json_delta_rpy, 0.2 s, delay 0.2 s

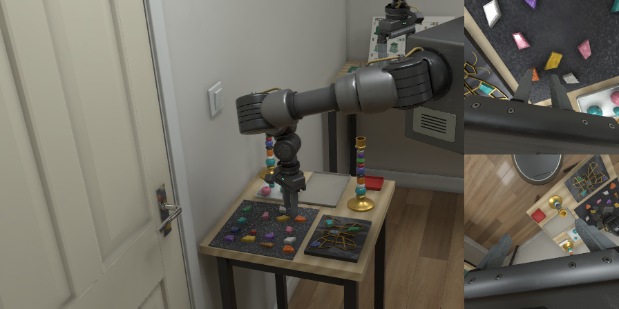R 315 -32 484, 0 0 -100, 0 100 0, 110. L 476 268 54, 0 0 -100, 99 -16 0, 30. Camera -698 1339 989, 73 -54 -42, -62 -78 -9

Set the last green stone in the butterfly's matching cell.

{"left": {"position": {"x": 44.6, "y": 16.8, "z": -0.6}, "rotation": {"roll": 0.1, "pitch": -0.3, "yaw": 7.3}}}
